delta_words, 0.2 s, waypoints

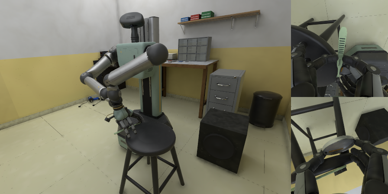R -76 513 804, 67 70 -25, 57 -27 78, 60, tips 0 -42 145, 23 44 147, 0 36 147, -23 36 147. L -153 473 710, 13 99 0, -66 9 74, 8, tips 0 15 129, 23 -84 142, 0 -10 131, -23 -84 142. Camera 933, -2 35 94, 100 5 0

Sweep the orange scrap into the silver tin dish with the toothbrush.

R right 0 close 3t500503500i500495500m500500500r500500500 L right 3 up 2 near 3 close 8t500497498i500500501m500505498r500500501
